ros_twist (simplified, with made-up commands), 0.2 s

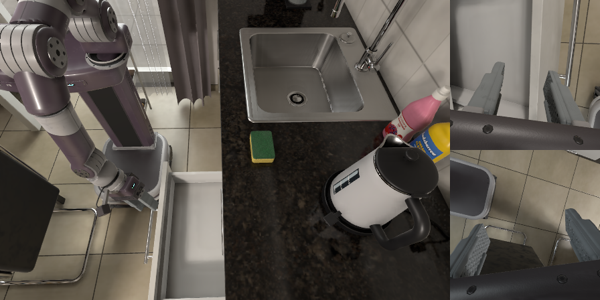R 383 -70 1101, 4 40 -92, 89 41 21, 94. L 455 294 810, 23 46 -86, -16 -85 -50, 50. Camera 700 516 1552, -51 3 -86, 3 100 2

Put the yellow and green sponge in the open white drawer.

right_twist: {linear: {x: 0.000, y: 0.000, z: 0.000}, angular: {x: 0.00, y: 0.00, z: 0.00}}
right_gripper: {position: 0.094}
left_twist: {linear: {x: -0.076, y: 0.126, z: 0.172}, angular: {x: -0.58, y: -0.05, z: 0.17}}
left_gripper: {position: 0.057}
